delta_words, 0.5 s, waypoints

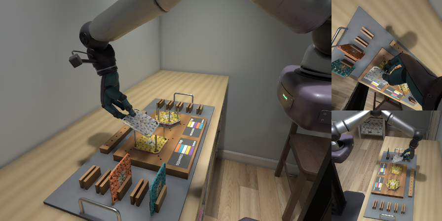R -105 263 523, 76 60 -26, -56 80 20, 0, tips 15 39 124, 24 54 126, 6 55 125, -10 42 56, -22 41 51. Base. Camera 421, 0 43 90, 100 0 0

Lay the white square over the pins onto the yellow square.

R right 14 down 25 away 39 tipnear 7 tipright 19 close 1t502516494i498492497m499494497r500500500l501499501 B500500500
